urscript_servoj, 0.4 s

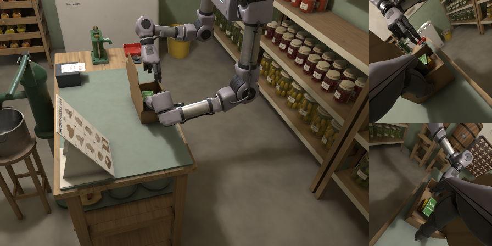R joints -6 5 106 -138 101 91, 310 -96 940, 0 0 -100, -12 99 0, 96, tips 15 -12 123, 26 106 124, 5 106 126, -11 40 66, -27 37 59. L joints -7 8 85 -124 80 82, 326 101 855, 1 -17 -99, -4 99 -17, 5, tips 15 -41 123, 22 -61 125, 5 -60 124, -12 -43 55, -28 -40 51. Torso joints 599. Base. Camera 518 1134 1726, -22 -72 -66, -97 24 6
servoj([-0.1044, 0.0850, 1.8422, -2.4024, 1.7557, 1.5943]) # right
rq_move(0) # right
set_thumb([0.015, -0.012, 0.123]) # right
set_index([0.026, 0.106, 0.124]) # right
set_middle([0.005, 0.106, 0.126]) # right
set_ring([-0.011, 0.040, 0.066]) # right
set_little([-0.027, 0.037, 0.059]) # right
servoj([-0.1184, 0.1388, 1.4757, -2.1723, 1.4036, 1.4355]) # left
rq_move(243) # left
set_thumb([0.015, -0.041, 0.123]) # left
set_index([0.022, -0.061, 0.125]) # left
set_middle([0.005, -0.060, 0.124]) # left
set_ring([-0.012, -0.043, 0.055]) # left
set_little([-0.028, -0.040, 0.051]) # left
set_torso([0.599])
set_base([0.000, 0.000, 0.0000])

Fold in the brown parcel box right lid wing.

servoj([-0.1461, 0.1937, 1.9007, -2.2926, 1.7460, 1.6366]) # right
set_index([0.025, 0.106, 0.125]) # right
set_middle([0.005, 0.106, 0.125]) # right
set_little([-0.027, 0.038, 0.058]) # right
servoj([-0.0932, 0.1368, 1.4514, -2.1783, 1.4319, 1.4110]) # left
rq_move(255) # left
set_thumb([0.017, -0.053, 0.119]) # left
set_index([0.021, -0.051, 0.121]) # left
set_middle([0.005, -0.053, 0.120]) # left
set_base([0.000, 0.000, -0.0002])
